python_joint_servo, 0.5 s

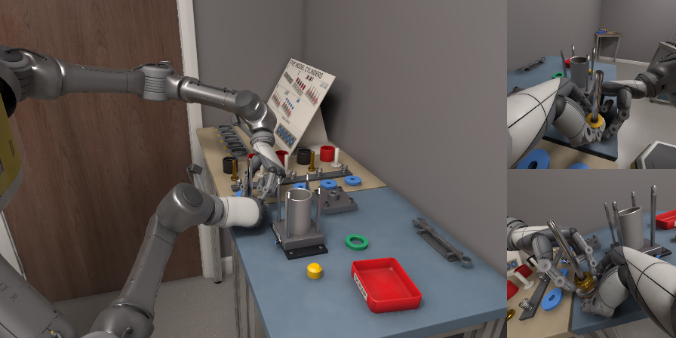R joints 31 25 -59 110 -10 -59 124, 619 51 16, 31 75 -58, 93 -38 0, 27, tips 13 19 134, 17 77 135, 7 48 68, -11 47 60. L joints 67 45 -66 84 122 -56 -11, 624 54 47, -53 -30 -79, -50 87 1, 21, tips 14 -22 134, 16 -70 136, 7 -47 80, -11 -43 71. Torso joints 651. Base. Camera 444 -741 500, 21 89 -42, 97 -24 -2
right.servo_j([0.534, 0.434, -1.029, 1.913, -0.176, -1.030, 2.159])
right.gripper.move(0.027)
right.move_thumb(0.013, 0.019, 0.134)
right.move_index(0.017, 0.077, 0.135)
right.move_middle(0.007, 0.048, 0.068)
right.move_ring(-0.011, 0.047, 0.060)
left.servo_j([1.163, 0.785, -1.153, 1.470, 2.137, -0.984, -0.199])
left.gripper.move(0.021)
left.move_thumb(0.014, -0.022, 0.134)
left.move_index(0.016, -0.070, 0.136)
left.move_middle(0.007, -0.047, 0.080)
left.move_ring(-0.011, -0.043, 0.071)
torso.move(0.651)
base.move(0.000, 0.000, 0.000)

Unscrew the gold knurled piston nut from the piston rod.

right.servo_j([0.534, 0.433, -1.029, 1.907, -0.177, -1.029, 2.159])
right.gripper.move(0.012)
right.move_thumb(0.019, 0.045, 0.128)
right.move_index(0.019, 0.053, 0.128)
right.move_ring(-0.011, 0.046, 0.061)
left.servo_j([1.250, 1.002, -1.546, 1.900, 1.404, -0.310, 0.892])
left.gripper.move(0.003)
left.move_thumb(0.015, -0.038, 0.131)
left.move_index(0.018, -0.056, 0.131)
left.move_middle(0.007, -0.047, 0.075)
left.move_ring(-0.011, -0.043, 0.066)
